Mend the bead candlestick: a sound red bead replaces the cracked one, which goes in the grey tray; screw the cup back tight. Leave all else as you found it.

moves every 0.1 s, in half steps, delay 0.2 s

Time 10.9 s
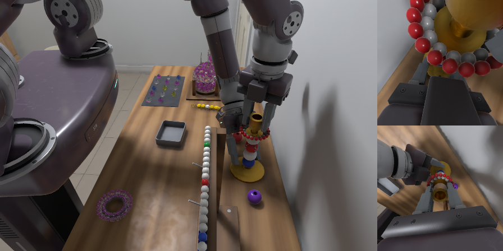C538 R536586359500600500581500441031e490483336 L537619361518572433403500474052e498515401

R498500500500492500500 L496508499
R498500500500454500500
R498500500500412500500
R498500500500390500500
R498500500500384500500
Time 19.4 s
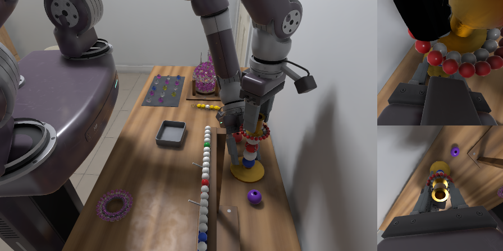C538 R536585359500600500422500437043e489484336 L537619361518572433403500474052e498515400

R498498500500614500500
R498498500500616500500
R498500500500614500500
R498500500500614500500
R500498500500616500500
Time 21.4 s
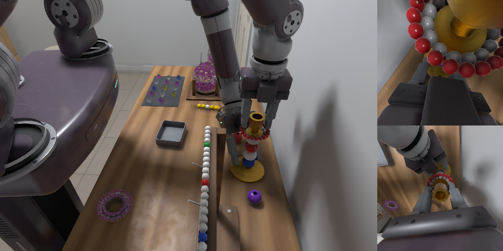C538 R536585359500600500595500470043e489484336 L537619361518572433403500474052e498515400

R498500498500526498500
R498500500500464500500
R498498500500414500500
R498498500500388500500
R498498500500384500500
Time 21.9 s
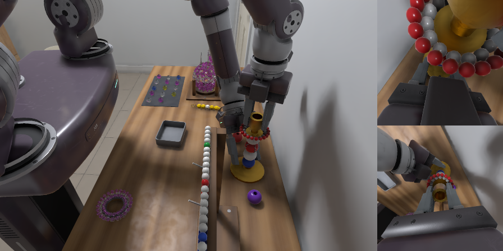C538 R536585359500600500595500468031e489484336 L537619361518572433403500474052e498515400

R498498498500386500500
R498498498502386500500
R498498500502384500500
R498498500502386500500
R498498500502384500500
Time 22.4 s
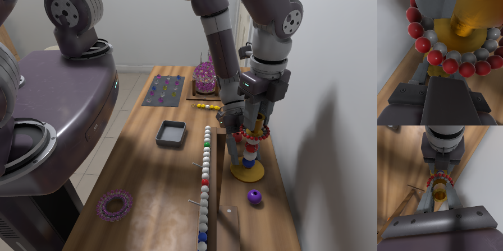C538 R536585359500600500576500565031e489484336 L537619361518572433403500474052e498515400

R498498500502384500500
R498498500502386500500
R498498500502386500500
R498498500502386500500
R498500500502386500500
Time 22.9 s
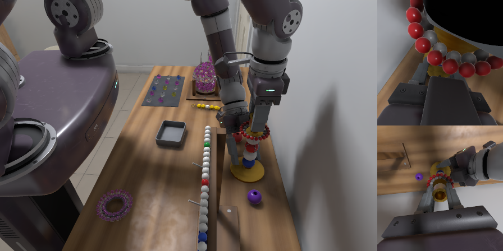C538 R536585359500600500482500598031e489484336 L537619361518572434403500474052e498515400

R498500500502384500500
R498498500502384502500
R498498500502386502500
R498498500502384502500
R498500502502386500500
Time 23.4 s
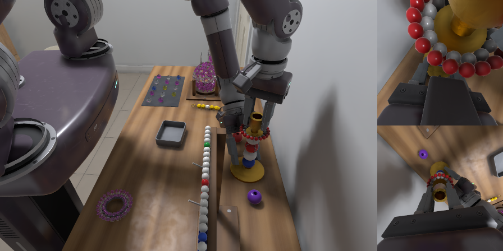C538 R536585359501600500406501535031e489484336 L537619361518572434403500474052e498515400

R498500502502384502500
R498500502502384502500
R498500502502394502500
R498500500502430502500
Re508490503
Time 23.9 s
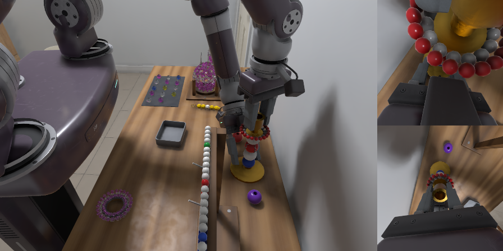C538 R536585359501600500421500439031e489484336 L537619361518573434403500474052e498515401

Re507490505
Re505492505
R498500502500500500500
hold
R498500500500500500512
R498500500500496500500
R498498500500502500500
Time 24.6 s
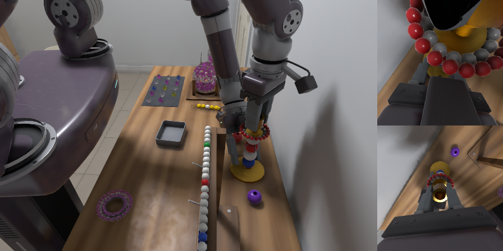C538 R536585359501600500429500430031e489483336 L537619361518573434403500474052e498515401

R498498500500542500500
R498498500500586500500
R498498500500608500500
R500498500500614500500
R500500500500616500500
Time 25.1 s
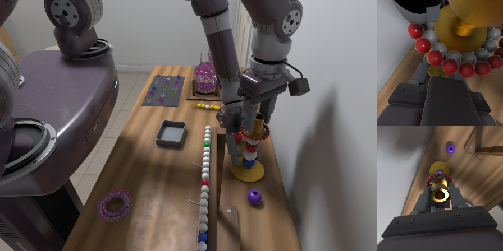C538 R536585359501600500408500462043e489483336 L537619361518572433403500474052e498515400

R498500498500614500500
R498498498500614500500
R500498500500616502500
R500500500500614502500
R498500500498614500500
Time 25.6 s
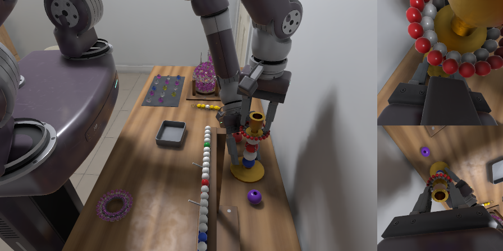C538 R536585359501600500420500560043e489483336 L537619361518572433403500474052e498515400

R498498500498614500500
R498498500500614500500
R500498500500614500500
R500498500500614500500
R500498500500614500500
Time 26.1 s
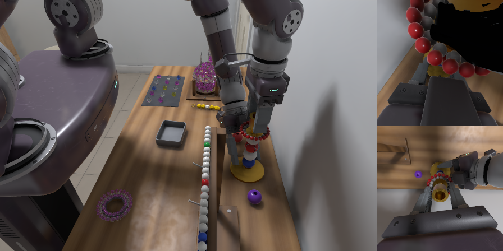C538 R536585359500600500511500599043e489484336 L537619361518572433403500474052e498515400

R498500498500614500500
R498500498498616500500
R498498500498614500500
R500498502498614500500
R500498500500616500500
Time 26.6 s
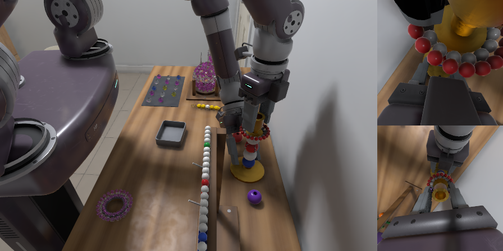C538 R536585359500600500591500542043e489484336 L537619361518572434403500474052e498515400

R498500500500616498500
R498500498500606498478
R498498500500572500500
R498498500500526502500
R498498500500464500500
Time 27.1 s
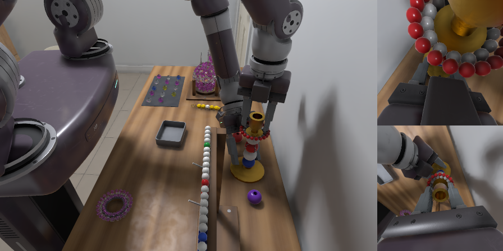C538 R536585359500600501585500448031e489484336 L537619361518572433403500474052e498515400

R498498500500414500500
R498498500500390500500
R498498500500384500500
R498498500500386500500
R498498500500386500500
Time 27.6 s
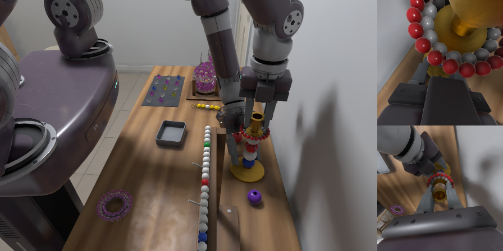C538 R536585359500600500600500499031e489484336 L537619361518572434403500474052e498515400

R498498500502386500500
R498498500502384500500
R498498500502386500500
R498498500502384500500
R498498500502384500500
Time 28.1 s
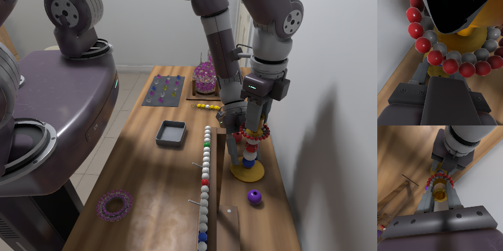C538 R536585359500600500552500585031e489484336 L537619361518572433403500474052e498515400

R498498500502386500500
R498498500502386500500
R498498500502384500500
R498498500502386502500
R498498500502386502500
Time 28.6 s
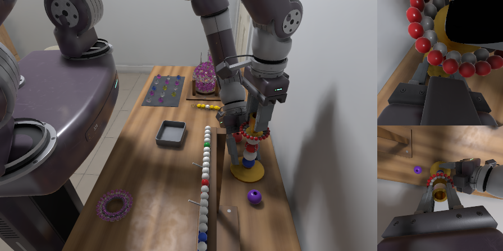C538 R536585359501600499453501588031e489484336 L537619361518572433403500474052e498515400

R498498500502384502500
R498498500502386502500
R498498500502386502500
R498498500502386500500
R498498500502384500500
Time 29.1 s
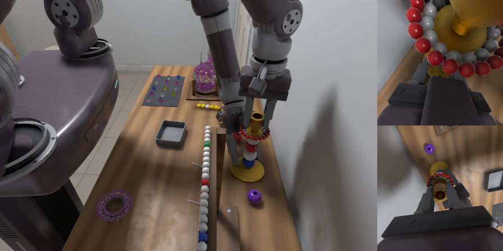C538 R536585359501600500400501505031e489484336 L537619361518572434403500474052e498515400

R498498500502392500500
R498498500502430500500
hold
hold
hold
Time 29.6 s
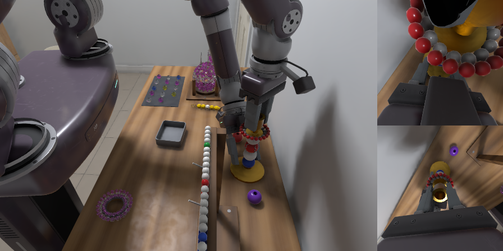C538 R536585359501600500429500430031e489484336 L537619361518572433403500474052e498515400

R498498500500496502512
R498498500500502502500
R498498500500542500500
R500500498500586500500
R498500500500610500500
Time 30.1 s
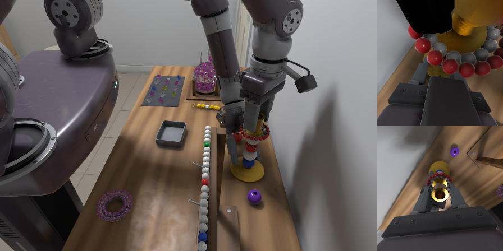C538 R536585359500600500422500437043e489484336 L537619361518572433403500474052e498515400

R498500500500614500500
R498498500500614500500
R500498498500614500500
R500498500500614500500
R498500500500614500500
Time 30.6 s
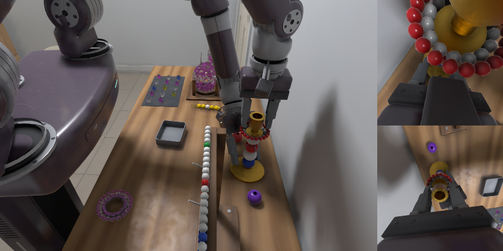C538 R536585359500600500406500533043e489484336 L537619361518572433403500474052e498515400

R498500500498614500500
R498498500498614500500
R500498500500614500500
R500498498500616500500
R498500498500614500500
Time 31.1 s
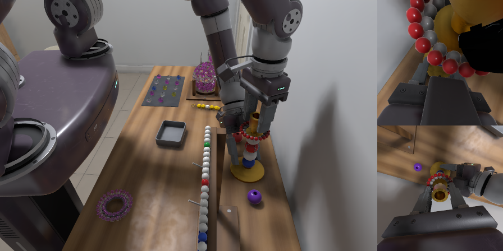C538 R536585359500600500480500598043e489484336 L537619361518572433403500474052e498515400

R498500500500614500500
R498498500500616500500
R500498500500616500500
R500498500500614500500
R498500500500614500500
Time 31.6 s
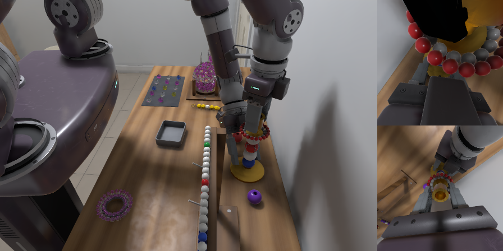C538 R536585359500600500574500567043e489484336 L537619361518572433403500474052e498515400

R498498500498614500500
R498498500498614500500
R500498500500614500500
R500500500500608500478
R500500498500572500500
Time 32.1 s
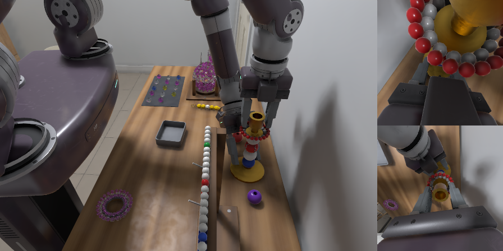C538 R536585359500600500596500471043e489484336 L537619361518572433403500474052e498515400

R498500500500524500500
R498500500500462500500
R498500500500414500500
R498500500500390500500
R498500500500386500500
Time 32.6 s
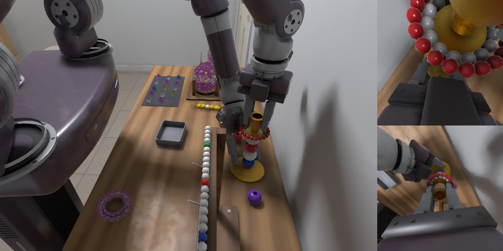C538 R536585359500600500595500469031e489484336 L537619361518572434403500474052e498515400

R498500500502386500500
R498500500502386500500
R498500500502384500500
R498500500502384500500
R498500500502386500500
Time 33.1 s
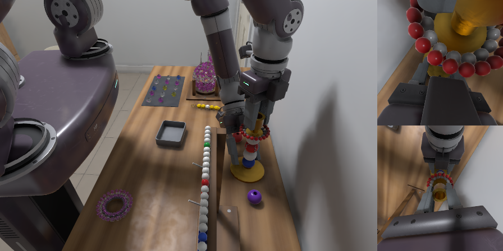C538 R536585359500600500575500566031e489484336 L537619361518572434403500474052e498515400

R498500500500386500500
R498500500500386500500
R498500500500386500500
R498500500500386500500
R498500500500384500500
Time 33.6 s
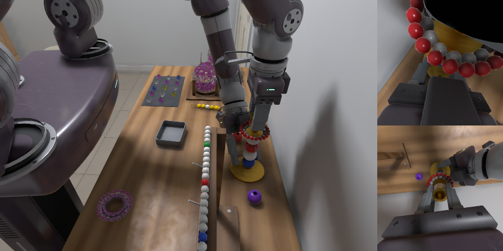C538 R536585359500600500483500598031e488484336 L537619361518573434403500474052e498515400

R498500500500386500500
R498500500502384500500
R498500500502386500500
R498500500500384500500
R498500500502384500500
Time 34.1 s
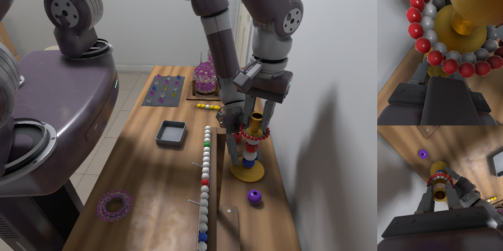C538 R536585359501600500406501535031e488484336 L537619361518572434403500474052e498515400

R498500500502386500500
R498500500502386500500
R498500500502392500500
R498500500500432502500
R498500500500474502500
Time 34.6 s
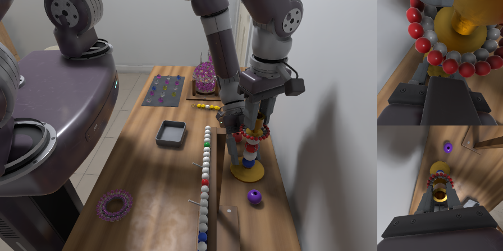C538 R536585359501600500421501439031e488484336 L537619361518572434403500474052e498515400

hold
hold
R498500500500496500512
R498500500500502500500
R498500500500542502500
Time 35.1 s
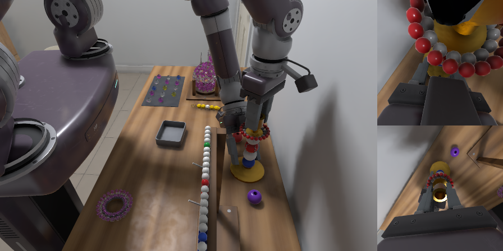C538 R536585359501600500429501429038e488484336 L537619361518573434403500474052e498515400

R500498500500586502500
R500498500500610500500
R498500500500616500500
R498500498500614500500
R498498498500614500500
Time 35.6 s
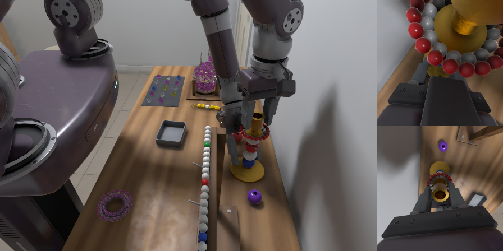C538 R536585359500600500400500493043e488484336 L537619361518572434403500474052e498515400

R498498500500614500500
R498498500498614500500
R500500500498614500500
R500500500500614500500
R500498500500616500500
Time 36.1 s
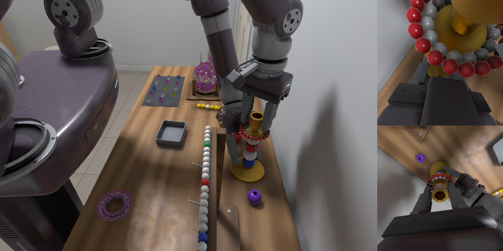C538 R536585359500600499442501581043e488484336 L537619361518572434403500474052e498515400

R498498498500614500500
R498498500500614500500
R498500500500614500500
R500500500500614500500
R498500500500614500500
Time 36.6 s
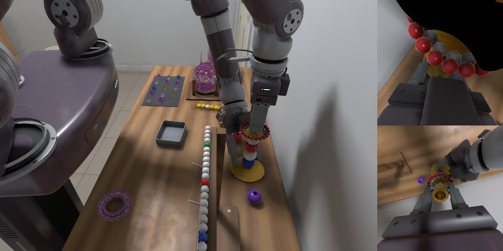C538 R536585359500600500541500591043e489484336 L537619361518572434403500474052e498515400

R498498500500614500500
R498498500498614500500
R500498498498614500500
R500500500500614500500
R498500500500614500500
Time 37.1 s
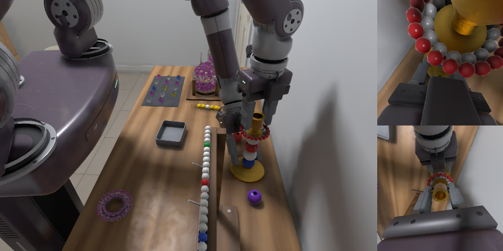C538 R536585359500600500599500512043e489484336 L537619361518572434403500474052e498515400

R498498500500606500479
R498498498500572500500
R498498498500526500500 L496510497
R498498500500464500500
R498498500500414500500 L496508497
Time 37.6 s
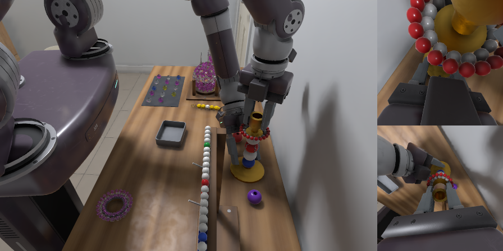C538 R536585359500600500582500443031e489484335 L537619361518572433403500474052e498515400

R498498500500388500500
R498498500500384500500
R498498500502384500500
R498498500502386500500
R498498500502386500500
